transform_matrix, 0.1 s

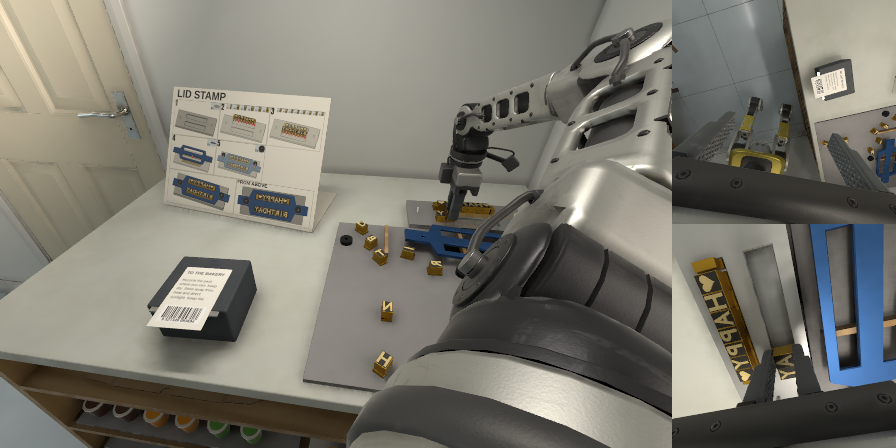R 210 -705 902, 0 0 -100, -47 88 0, 21. L 402 -42 1276, 0 0 -100, 0 -100 0, 110. Base. Head -55 35. Camera 91 -72 1279, 47 -67 -58, -82 -58 0
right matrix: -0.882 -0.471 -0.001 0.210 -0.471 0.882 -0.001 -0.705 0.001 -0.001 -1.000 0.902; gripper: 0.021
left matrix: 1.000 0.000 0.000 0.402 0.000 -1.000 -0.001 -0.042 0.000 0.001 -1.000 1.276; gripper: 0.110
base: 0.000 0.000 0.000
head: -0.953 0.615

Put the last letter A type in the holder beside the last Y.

right matrix: -0.882 -0.471 -0.001 0.211 -0.471 0.882 -0.001 -0.704 0.002 0.000 -1.000 0.898; gripper: 0.012
